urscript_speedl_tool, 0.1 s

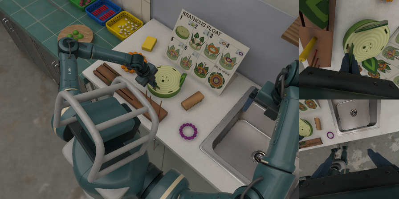R 327 653 321, 0 100 0, 75 0 -66, 110. L 18 1100 747, 38 93 5, 62 -29 73, 5. Base. Camera 2109, 0 86 51, 100 0 0

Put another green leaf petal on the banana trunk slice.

speedl(in_tool([0.000, 0.000, 0.000, 0.00, 0.00, 0.00]), a=5) # right
rq_move(0) # right
speedl(in_tool([0.002, -0.003, 0.024, 0.00, 0.00, 0.00]), a=5) # left
rq_move(255) # left
set_base([0.000, 0.000, 0.00])
